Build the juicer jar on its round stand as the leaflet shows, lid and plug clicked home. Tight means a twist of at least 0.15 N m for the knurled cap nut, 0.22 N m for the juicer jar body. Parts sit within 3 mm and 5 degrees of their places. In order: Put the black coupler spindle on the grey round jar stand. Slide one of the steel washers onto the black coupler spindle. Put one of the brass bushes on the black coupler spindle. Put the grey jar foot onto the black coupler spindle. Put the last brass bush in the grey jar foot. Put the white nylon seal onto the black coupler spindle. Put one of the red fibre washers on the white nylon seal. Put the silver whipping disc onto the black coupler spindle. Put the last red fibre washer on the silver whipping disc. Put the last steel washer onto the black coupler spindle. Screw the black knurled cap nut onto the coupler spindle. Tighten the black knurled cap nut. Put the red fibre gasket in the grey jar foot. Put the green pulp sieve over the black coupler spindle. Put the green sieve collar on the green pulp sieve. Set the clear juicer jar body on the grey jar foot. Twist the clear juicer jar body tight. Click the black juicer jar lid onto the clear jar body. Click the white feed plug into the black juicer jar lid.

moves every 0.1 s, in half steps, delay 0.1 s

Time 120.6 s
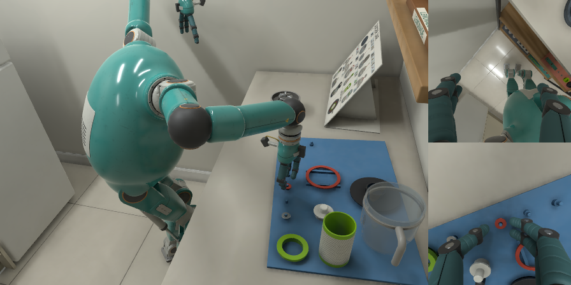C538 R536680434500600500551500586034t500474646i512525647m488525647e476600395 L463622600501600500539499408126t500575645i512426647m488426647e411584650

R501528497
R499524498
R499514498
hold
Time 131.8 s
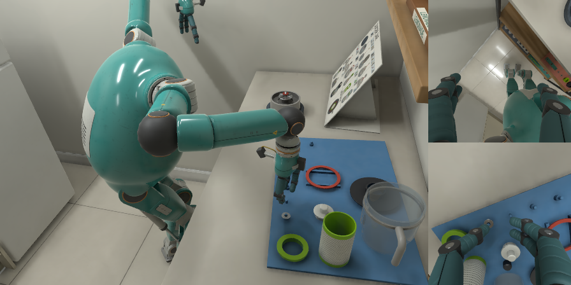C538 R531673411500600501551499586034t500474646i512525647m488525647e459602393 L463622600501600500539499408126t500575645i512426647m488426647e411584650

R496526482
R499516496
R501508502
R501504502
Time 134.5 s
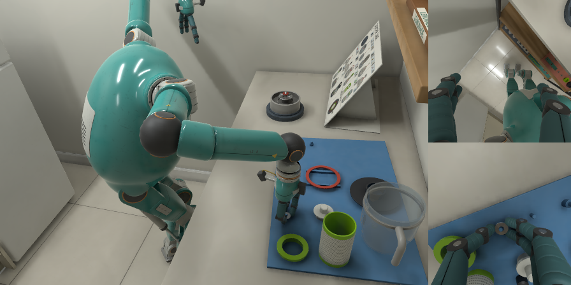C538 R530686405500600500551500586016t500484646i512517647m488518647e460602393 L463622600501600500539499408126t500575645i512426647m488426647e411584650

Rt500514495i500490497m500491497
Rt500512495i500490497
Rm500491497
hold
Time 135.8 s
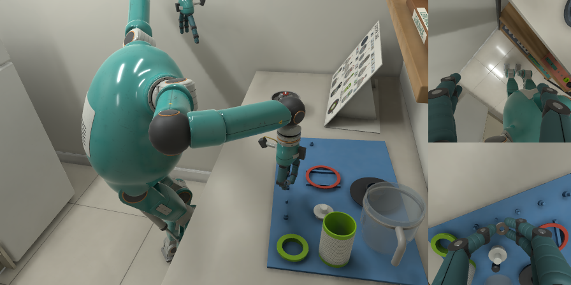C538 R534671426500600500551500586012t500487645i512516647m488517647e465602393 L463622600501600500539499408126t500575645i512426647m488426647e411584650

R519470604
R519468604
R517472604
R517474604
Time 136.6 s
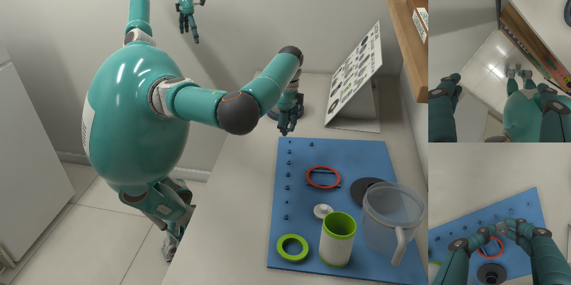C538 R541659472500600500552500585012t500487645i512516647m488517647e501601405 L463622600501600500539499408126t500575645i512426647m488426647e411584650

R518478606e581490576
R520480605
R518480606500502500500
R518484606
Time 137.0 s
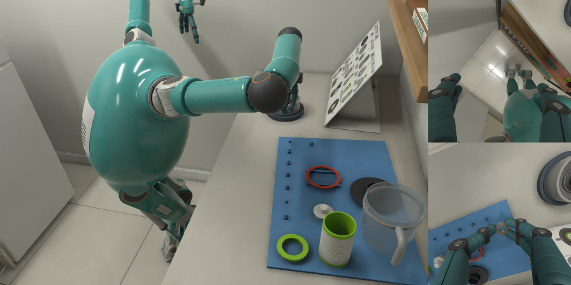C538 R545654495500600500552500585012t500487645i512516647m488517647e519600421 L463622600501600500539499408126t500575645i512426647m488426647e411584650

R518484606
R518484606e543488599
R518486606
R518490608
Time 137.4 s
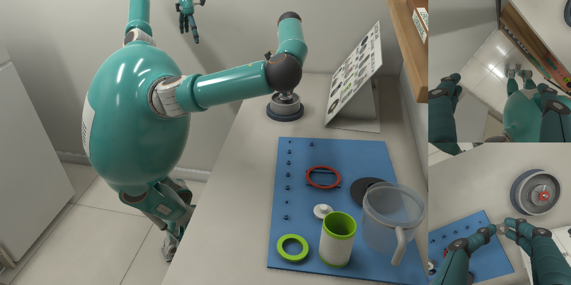C538 R549650519499600500553501585012t500487645i512516647m488517647e532598443 L463622600501600500539499408126t500575645i512426647m488426647e411584650

R518498606
R518504600
R512520572t500511496i500489496
R506532540
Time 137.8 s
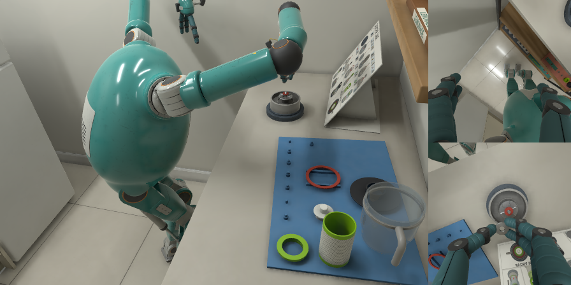C538 R552650541499600500553501585012t500487645i512516647m488517647e537599466 L463622600501600500539499408126t500575645i512426647m488426647e411584650

R503528516
R501514504
R499508498
hold
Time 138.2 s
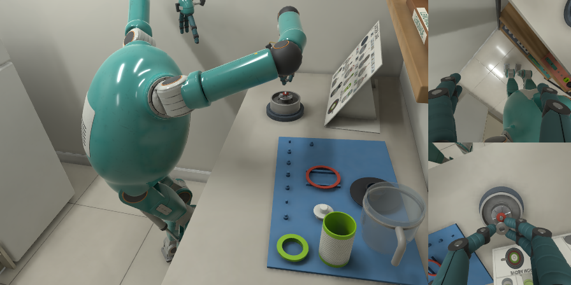C538 R553655544500600500553500585013t500486646i512516647m488517647e538601471 L463622600501600500539499408126t500575645i512426647m488426647e411584650

hold
hold
hold
R501516502e500500500
R501534502
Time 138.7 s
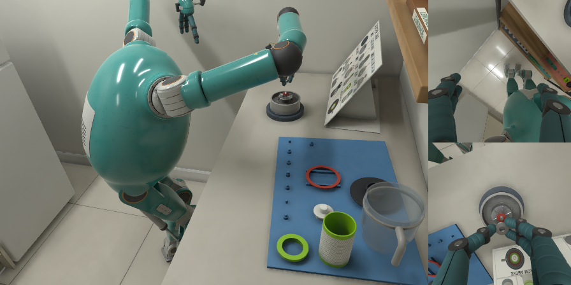C538 R552656544500600500553500585013t500486646i512516647m488517647e538602471 L463622600501600500539499408126t500575645i512426647m488426647e411584650

R498544501
R498542501
R502530499
R502514499
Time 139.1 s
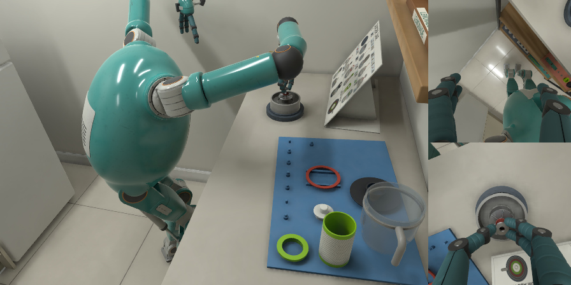C538 R552665544500600500553500585013t500486646i512516647m488517647e539605471 L463622600501600500539499408126t500575645i512426647m488426647e411585650

R502506499
hold
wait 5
R501500497
R501502497
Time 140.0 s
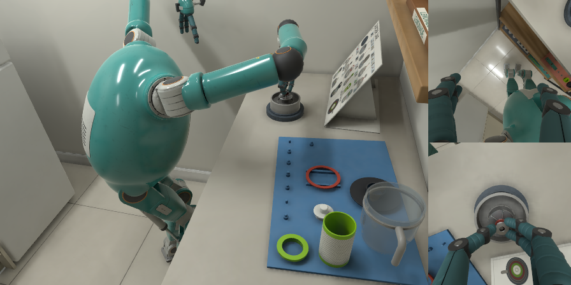C538 R553666544500600500553500585013t500486646i512516647m488517647e539606470 L463622600501600500539499408126t500575645i512426647m488426647e411585650

R500508500
R500512500
hold
R500502500
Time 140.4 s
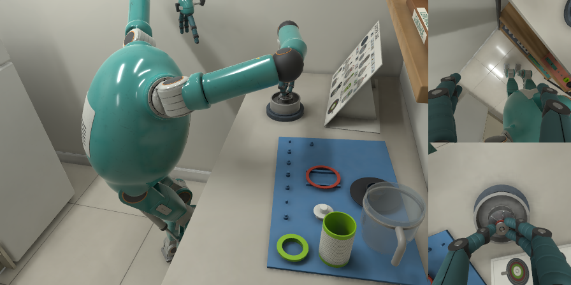C538 R553667544500600500553500585013t500486646i512516647m488517647e539607470 L463622600501600500539499408126t500575645i512426647m488426647e411585650

hold
hold
Rt500506498i500494498m500496499
Rt500499500i500499500m500499500
Rt500499500i500502500m500502500
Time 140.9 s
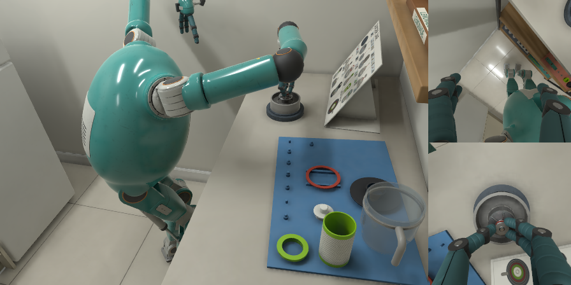C538 R553667544500600500553500585013t500486646i512516647m488517647e539607470 L463622600501600500539499408126t500575645i512426647m488426647e411585650

Rt500498500i500503500m500503500
Rt500497500i500504500m500504500
Rt500491500i500507500m500507500
Rt500493500i500505500m500505500
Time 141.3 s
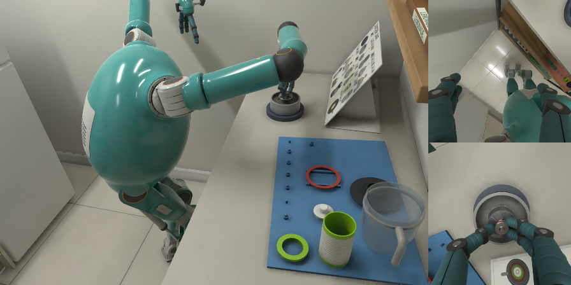C538 R553667544500600500553500585021t500482646i512520647m488520647e539607470 L463622600501600500539499408126t500575645i512426647m488426647e411585650

Ri500502500m500501500
hold
hold
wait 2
R500484500t500495500i500504500m500505500
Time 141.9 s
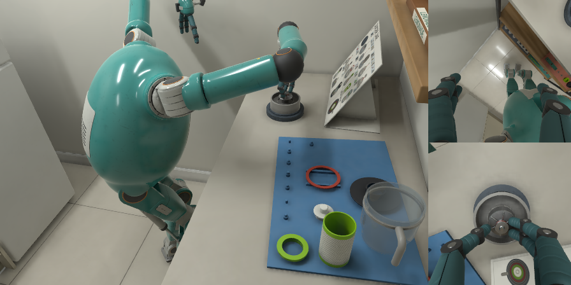C538 R553667544500600500553500585029t500476646i512523647m488523647e539607470 L463622600501600500539499408126t500575645i512426647m488426647e411585650

R501468491500502500500
R505462458499502498500
R505468424499504498500t500499499e489476432
R508480402
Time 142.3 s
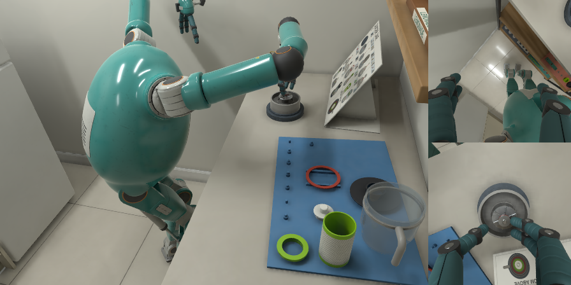C538 R554661538501600500554500584038t500472646i512527647m488527647e538603462 L463622601501600499539499408126t500575645i512426647m488426647e411585650

R510490393498504501500
R510496389497506499500
R510498389497506499500
R508502389497506499500
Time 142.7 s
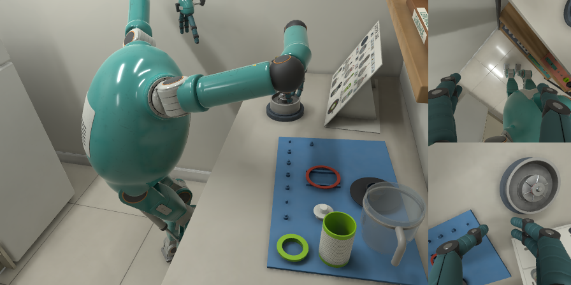C538 R556659518501600499557500582038t500472645i512527647m488528647e534602446 L463622600501600500539499408126t500575645i512426647m488426647e411584650

R508504389497506499500e453494415
R510504389499506498500
R509504391500506500500
R509508391498506501500
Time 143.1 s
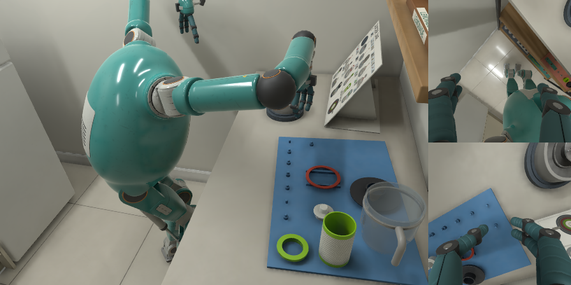C538 R558660493503600499560499580038t500472645i512527647m488528647e524602426 L463622600501600500539499408126t500575645i512426647m488426647e411584650

R511508390497506499500
R511510390497506499500
R508510389497504499500
R509510391497504499500
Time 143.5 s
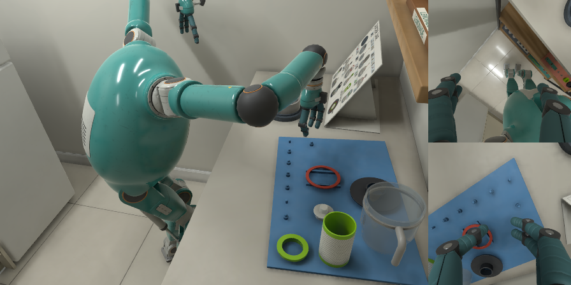C538 R560662469503600498564500577038t500472645i512527647m488528647e511602412 L463622600501600500539499408126t500575645i512426647m488426647e411584650

R511512390497506499500
R511514390497506499500
R509514391497506499500
R509516391497506499500
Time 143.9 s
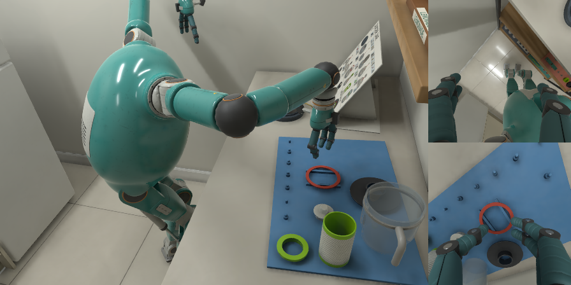C538 R562664444504600496567500574038t500472645i512527647m488528647e499602403 L463622600501600500539499408126t500575645i512426647m488426647e411584650

R509518391499506498500e464502483
R509520391499506498500e469504485
R510522393497504497500e480502490
R510528395497504497500e487500494
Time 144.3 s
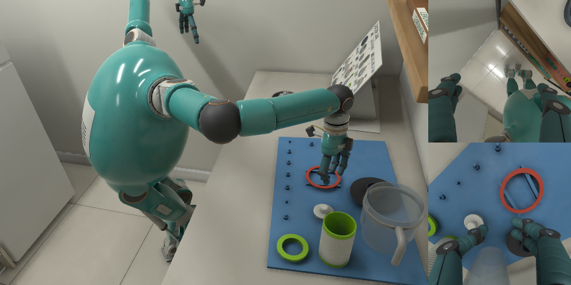C538 R565668420505600496570500571038t500472645i512527647m488528647e491602399 L463622600501600500539499408126t500575645i512426647m488426647e411585650

R508534400497506499500e495502498
R506536426
R503536454
R502526480
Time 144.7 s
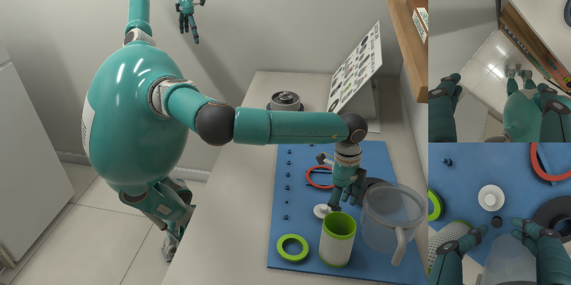C538 R567675399506600494573500569038t500472645i512527647m488528647e490602399 L463622600501600500539499408126t500575645i512426647m488426647e411584650

R501516496
R501508502
R501504502
R500502500
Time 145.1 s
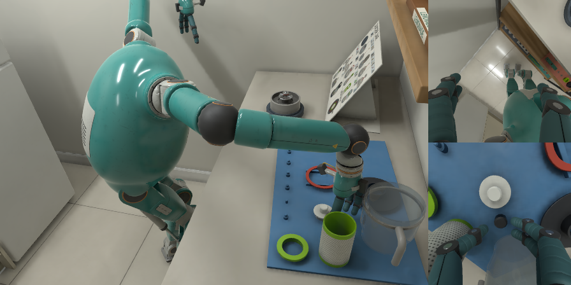C538 R567680397506600494572500569038t500472645i512527647m488528647e491603399 L463622600501600500539499408126t500575645i512426647m488426647e411584650

hold
hold
R502512499
R503526497
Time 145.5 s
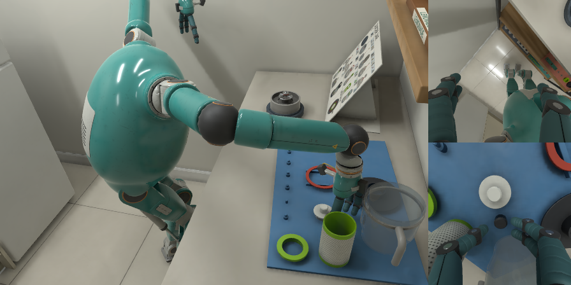C538 R567680397506600494572500569038t500472645i512527647m488528647e491603399 L463622600501600500539499408126t500575645i512426647m488426647e411584650

R501528497
R499522498
R500512500
R500504500
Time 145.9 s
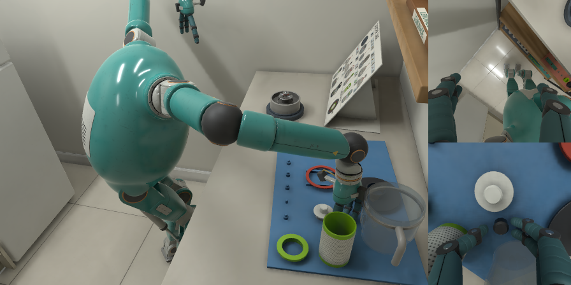C538 R567685396506600494572500569038t500472645i512527647m488528647e493603400 L463622600501600500539499408126t500575645i512426647m488426647e411584650

hold
Ri500501500
Rt500504500i500495500m500495500
Rt500505500m500494500
Ri500494500
Rt500505500i500494499m500494499
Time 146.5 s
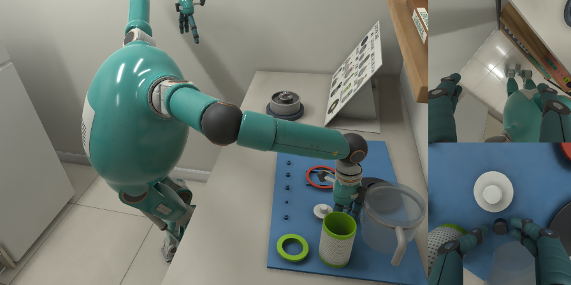C538 R567685397506600494572500569033t500475645i512525647m488524647e493603400 L463622600501600500539499408126t500575645i512426647m488426647e411584650

Rt500505500i500494499m500494499
Rt500505500i500494500m500495500
Rt500505500i500495500m500496500
Rt500501500i500499500m500501500
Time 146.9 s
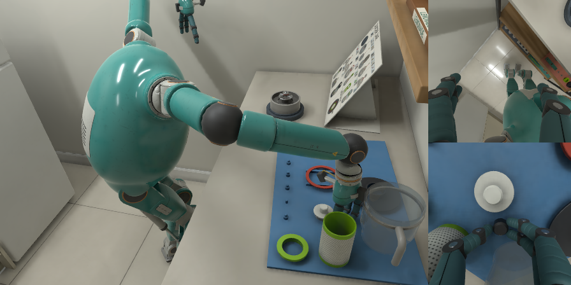C538 R567686396506600494572500569021t500480646i512519647m488518647e493603400 L463622600501600500539499408126t500575645i512426647m488426647e411584650

Rt500512496i500491497m500492497
Rt500523489i500483493m500483493
Rt500530483i500476489m500476489
Rt500528484
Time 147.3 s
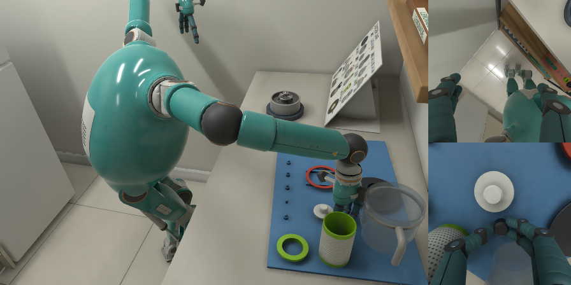C538 R567686396506600494572500569017t500484644i512518646m488517646e493603400 L463622600501600500539499408126t500575645i512426647m488426647e411584650

Rt500528485i500475489m500475489
hold
hold
R501484502
R500468506500498500500
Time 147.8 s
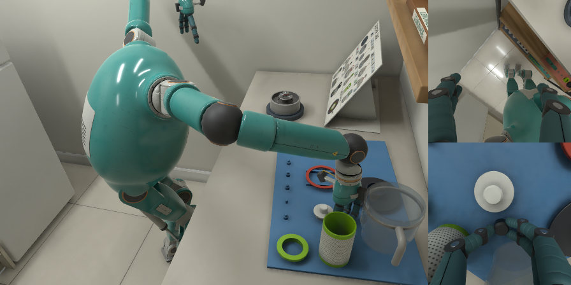C538 R567685396506600494572500569017t500484644i512518646m488517646e493603400 L463622600501600500539499408126t500575645i512426647m488426647e411584650

R499460522500488500500
R497464539500476500500
R495470548500468500500
R495476548500464500500
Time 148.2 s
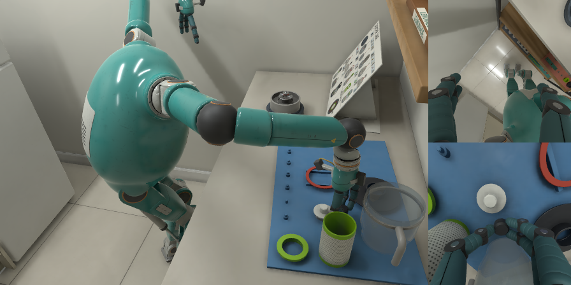C538 R566677404507600495561500580017t500484644i512518646m488517646e490602399 L463622600501600500539499408126t500575645i512426647m488426647e411584650

R495480548500462500500
R496482550501462502500
R497484552501464502500
R497484552503464501500
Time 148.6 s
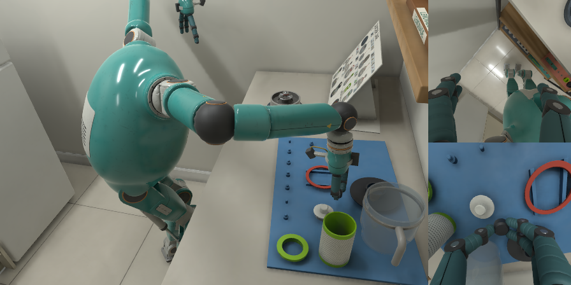C538 R566673413508600496539500592017t500484644i512518646m488517646e489601399 L463622600501600500539499408126t500575645i512426647m488426647e411584650

R494484551502462499500
R494486551500462500500
R496486550500462500500
R497486552501464502500
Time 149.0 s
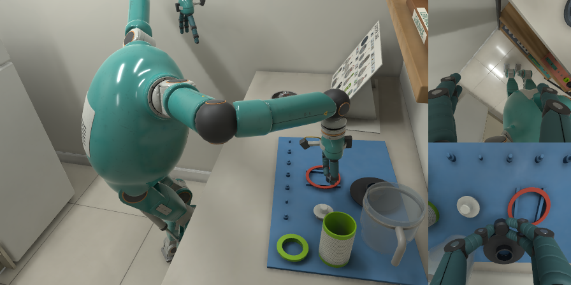C538 R564669425509600499511500599017t500484644i512518646m488517646e490601399 L463622600501600500539499408126t500575645i512426647m488426647e411584650

R497486552503464501500
R497488552502462499500
R496488550500462500500t500527486
R495488553501464502500
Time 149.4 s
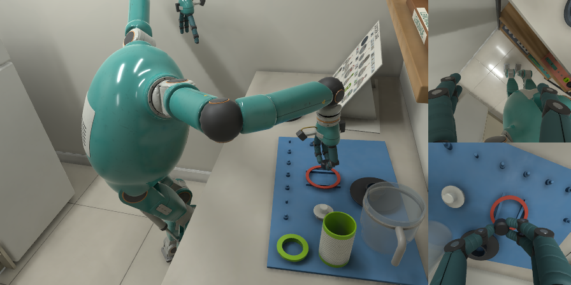C538 R563666438509600502479500598017t500484644i512518646m488517646e493601400 L463622600501600500539499408126t500575645i512426647m488426647e411584650

R495488553501464502500
R495488553500462500500
R497488552502464499500
R497490552502464499500
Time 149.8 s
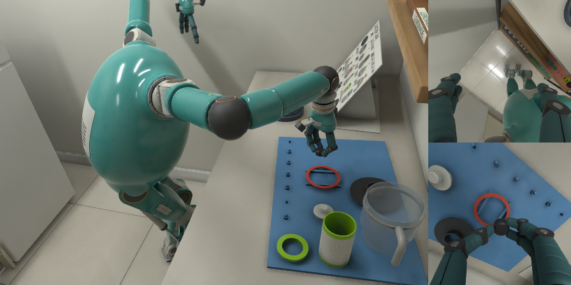C538 R562664448508600504456500590017t500484644i512518646m488517646e496602402 L463622600501600500539499408126t500575645i512426647m488426647e411584650

R497490552500462500500
R497488552500462500500
R495490553500464500500
R495490553500464500500
